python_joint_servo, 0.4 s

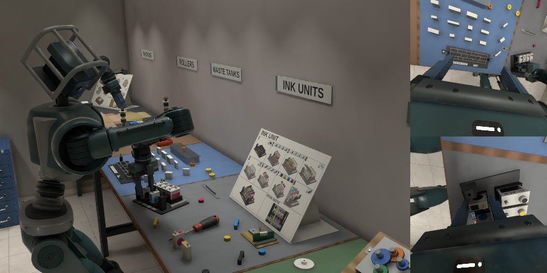R joints 100 11 -112 120 -91 68 -4, 294 0 47, 0 0 -100, 94 34 0, 45. L joints -1 85 47 121 109 -111 35, 316 387 319, 33 -16 -93, -2 -99 16, 110. Torso joints 369. Base. Camera -112 -1585 703, 38 89 -27, 92 -40 -4
right.servo_j([1.749, 0.197, -1.955, 2.088, -1.585, 1.182, -0.061])
right.gripper.move(0.045)
left.servo_j([-0.019, 1.480, 0.826, 2.113, 1.894, -1.932, 0.617])
left.gripper.move(0.110)
torso.move(0.369)
base.move(0.000, 0.000, 0.000)

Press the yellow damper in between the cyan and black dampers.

right.servo_j([1.797, 0.242, -1.911, 2.127, -1.525, 1.216, -0.049])
left.servo_j([-0.019, 1.480, 0.826, 2.114, 1.895, -1.931, 0.618])
